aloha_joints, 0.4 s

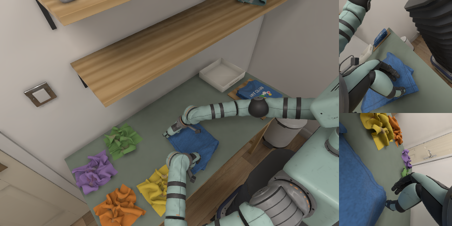R joints 83 -6 -60 35 74 -46 -20, 594 201 831, 37 -4 -93, 18 98 3, 26, tips 13 20 104, 18 59 105, 3 59 106. L joints 24 64 -24 119 110 -77 -20, 388 224 832, 0 0 -100, -17 99 0, 25, tips 13 -21 104, 18 -58 106, 4 -59 105. Torso joints 217. Base. Camera 127 509 1720, 52 -35 -78, -63 -78 -7
[0.414, 1.122, -0.419, 2.076, 1.912, -1.346, -0.343, 0.32, 0.013, -0.021, 0.104, 0.018, -0.058, 0.106, 0.004, -0.059, 0.105, 1.451, -0.097, -1.046, 0.617, 1.286, -0.802, -0.355, 0.33, 0.013, 0.020, 0.104, 0.018, 0.059, 0.105, 0.003, 0.059, 0.106, 0.217, 0.000, 0.000, 0.000]

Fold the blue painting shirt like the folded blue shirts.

[0.415, 1.122, -0.420, 2.077, 1.910, -1.346, -0.340, 0.31, 0.013, -0.020, 0.105, 0.018, -0.058, 0.106, 0.004, -0.059, 0.105, 1.444, -0.085, -1.051, 0.643, 1.278, -0.808, -0.336, 0.33, 0.013, 0.020, 0.104, 0.018, 0.059, 0.105, 0.003, 0.058, 0.105, 0.217, 0.000, 0.000, 0.000]
